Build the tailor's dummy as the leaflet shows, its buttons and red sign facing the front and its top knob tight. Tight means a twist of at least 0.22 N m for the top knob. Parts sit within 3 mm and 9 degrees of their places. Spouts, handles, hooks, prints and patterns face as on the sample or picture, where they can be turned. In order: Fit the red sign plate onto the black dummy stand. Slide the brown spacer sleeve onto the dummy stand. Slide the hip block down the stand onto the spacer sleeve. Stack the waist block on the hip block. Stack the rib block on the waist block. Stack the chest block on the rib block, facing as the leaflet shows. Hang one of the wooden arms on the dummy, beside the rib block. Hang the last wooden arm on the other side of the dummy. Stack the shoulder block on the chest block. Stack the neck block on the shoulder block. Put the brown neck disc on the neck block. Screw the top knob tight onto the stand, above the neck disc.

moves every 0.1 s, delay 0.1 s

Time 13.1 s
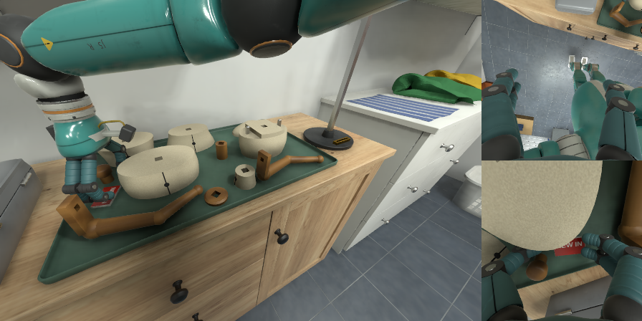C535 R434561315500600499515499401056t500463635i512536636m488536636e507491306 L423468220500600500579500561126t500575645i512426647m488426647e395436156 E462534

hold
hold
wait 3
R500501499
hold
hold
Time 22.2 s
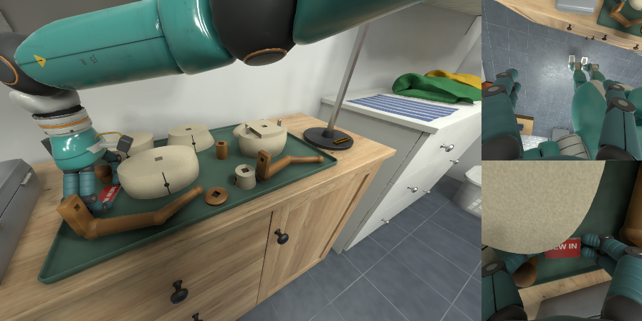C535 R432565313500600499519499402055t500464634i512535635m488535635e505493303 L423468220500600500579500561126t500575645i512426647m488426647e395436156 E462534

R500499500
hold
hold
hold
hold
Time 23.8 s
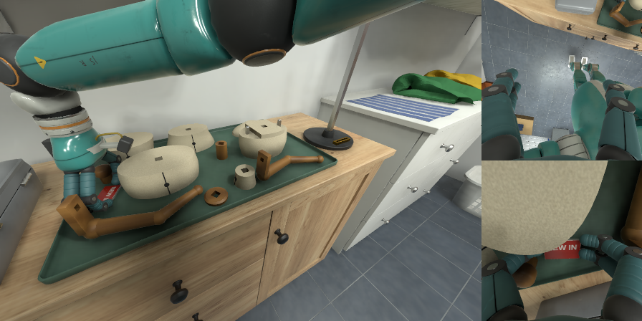C535 R432565313500600499519499402048t500467632i512532633m488532632e505493303 L423468220500600500579500561126t500575645i512426647m488426647e395436156 E462534

hold
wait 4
R501500500
hold
R500499500
hold
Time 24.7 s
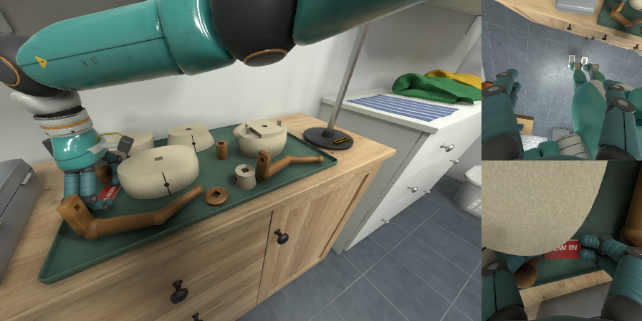C535 R432565313500600499519499402048t500467631i512532632m488532631e505493303 L423468220500600500579500561126t500575645i512426647m488426647e395436156 E462534

hold
hold
R501499500
R502498501
R503493502
R503487502
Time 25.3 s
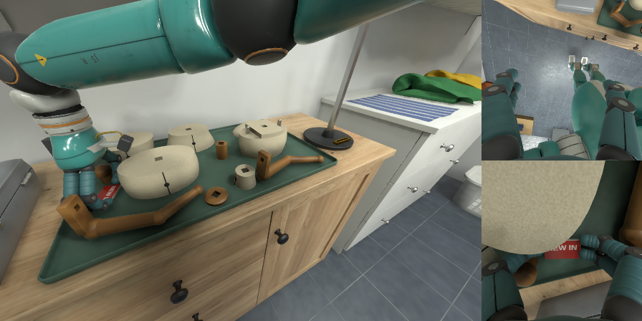C535 R433565313500600499519499402048t500467631i512532632m488532631e506493304 L423468220500600500579500561126t500575645i512426647m488426647e395436156 E462534

R501476502
R499468500
R500463496
R506463490
R515466483
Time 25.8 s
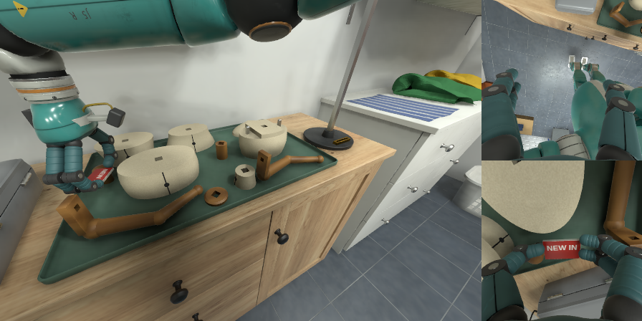C535 R433551313499600499519499402048t500467631i512532632m488532631e508487308 L423468220500600500579500561126t500575645i512426647m488426647e395436156 E462534

R524471476
R530474472
R533474469
R533475468
R533476468
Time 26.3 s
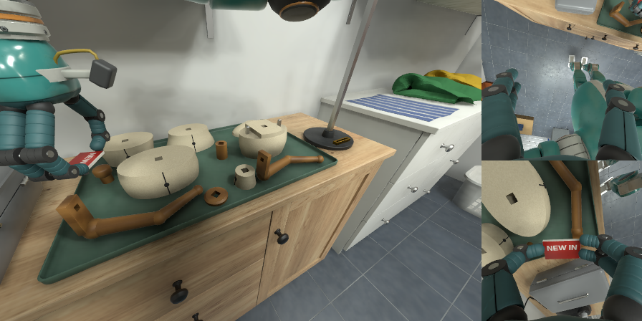C535 R445535300499600500519500402048t500467631i512532632m488532631e519482318 L423468220500600500579500561126t500575645i512426647m488426647e395436156 E462534

R530480471
R526484475e510487507
R519490482e506487505
R511494489e503492502
R505499495499499499500
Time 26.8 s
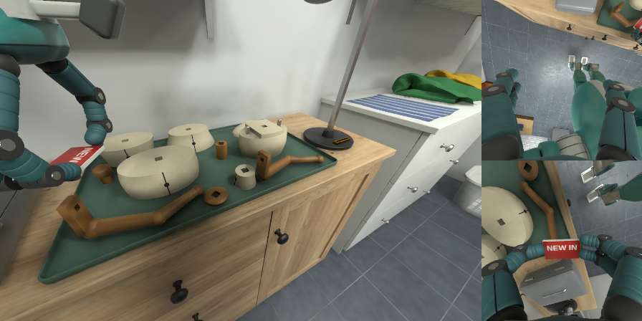C535 R461525286499600500519500402048t500467631i512532632m488532631e526477322 L423468220500600500579500561126t500575645i512426647m488426647e395436156 E462534

hold
hold
hold
hold
B500498498
B500494494
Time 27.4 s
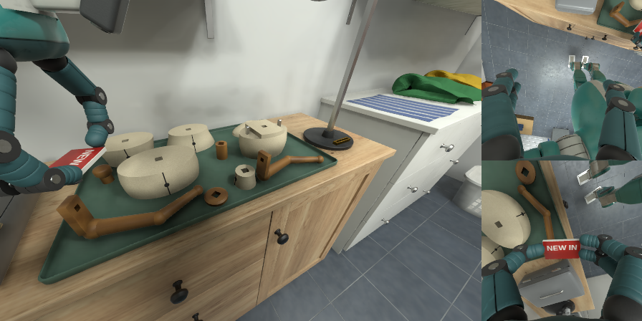C535 R461525285500600499520499402048t500467631i512532632m488532631e526477322 L423468220500600500579500561126t500575645i512426647m488426647e395436156 E462534

Rt500503498m500499500 B501489489
B501484485
R501500501 B501480481
B500477478
B500474474
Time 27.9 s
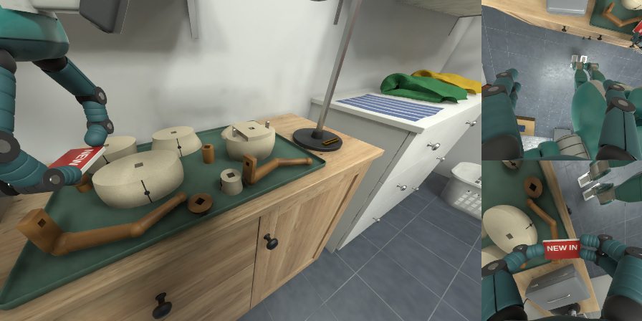C535 R461525285500600499520499402048t500467630i512532632m488532632e526477322 L423468220500600500579500561126t500575645i512426647m488426647e395436156 E462534

B501471471
B501467468
B501465466
B501464465
B501463464
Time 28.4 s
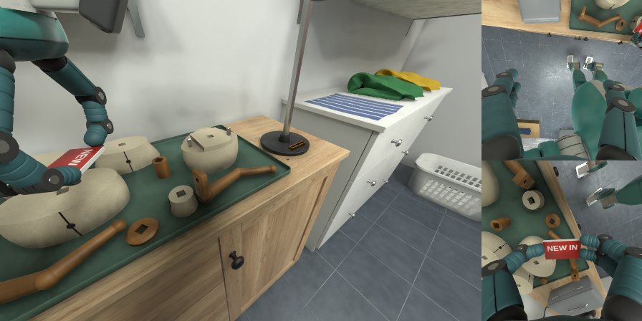C535 R461525285500600499520499402048t500467630i512532632m488532632e526477322 L423468220500600500579500561126t500575645i512426647m488426647e395436155 E462534

B500462463
B500461462
B501462463
B501463464
B501465465
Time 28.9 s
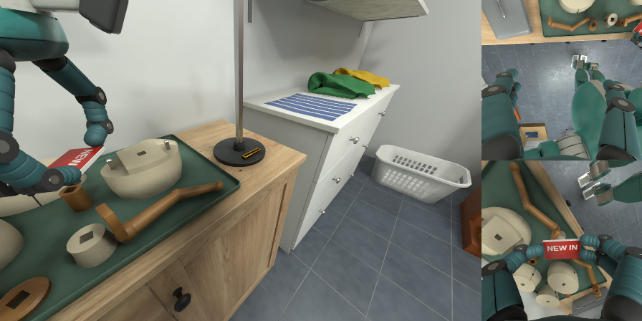C535 R461525285500600499520499402048t500467630i512532632m488532632e529477323 L423468220500600500579500561126t500575645i512426647m488426647e396436158 E462534

B500467467
B500469470
B501471472
B501475475
B501479479
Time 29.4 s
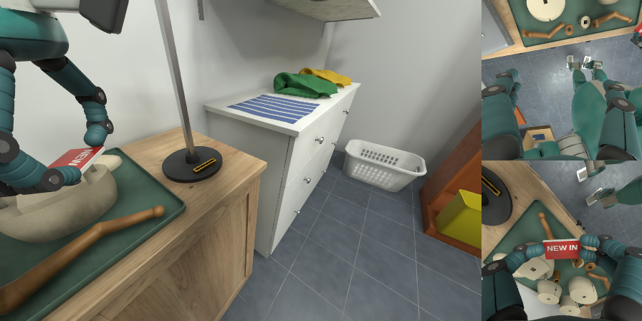C535 R461525285500600499520499402048t500467630i512532632m488532632e526477322 L423468220500600500579500561126t500575645i512426647m488426647e395436156 E462534

B501483484
B501487488
B500491491
hold
hold
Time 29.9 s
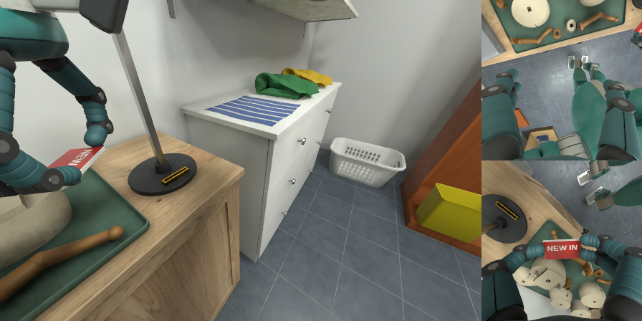C535 R461525285500600499520499402048t500467630i512532632m488532632e526477322 L423468220500600500579500561126t500575645i512426647m488426647e395436155 E462534

hold
hold
hold
hold
hold
